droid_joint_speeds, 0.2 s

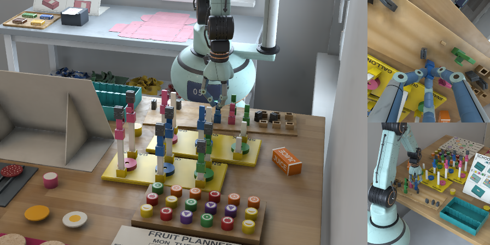R joints -14 16 126 -3 31 -79, 361 90 79, 0 0 -100, -10 100 0, 10, tips 0 -12 146, 12 7 146, -11 6 147. Torso joints 291. Base. Camera 1990 338 862, -87 -19 -46, -22 98 1

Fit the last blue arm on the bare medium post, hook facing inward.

[0.00, 0.00, 0.00, 0.00, 0.00, 0.00, 1.00, 0.000, 0.037, -0.018, -0.045, -0.025, -0.025, 0.049, -0.028, -0.027, 0.000, 0.000, 0.000, 0.00]
